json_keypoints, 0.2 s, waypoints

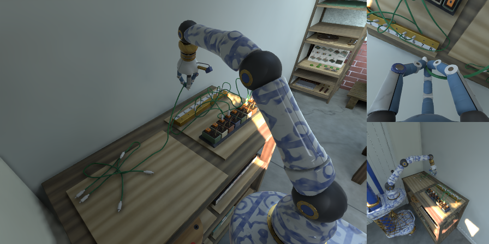R 655 -169 1111, 22 -18 -96, 18 97 -14, 1, tips 0 -12 145, 6 3 146, -6 3 147. Base. Camera 106 406 1537, 56 -55 -63, -72 -69 -3
{"arm": {"points": [629.2, -147.8, 1225.8, 653.2, -179.2, 1112.0, 657.0, -158.5, 1109.1], "thumb": [0.0, -12.4, 145.5], "index": [6.4, 2.9, 145.9], "middle": [-5.6, 3.2, 146.6]}, "base": [0.0, 0.0, 0.000]}

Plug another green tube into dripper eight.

{"arm": {"points": [601.0, -208.6, 1228.1, 620.4, -231.9, 1111.6, 625.4, -212.6, 1110.3], "thumb": [0.0, -4.6, 141.6], "index": [-6.9, -4.4, 137.3], "middle": [8.3, -5.4, 137.1]}, "base": [0.0, 0.3, 0.000]}
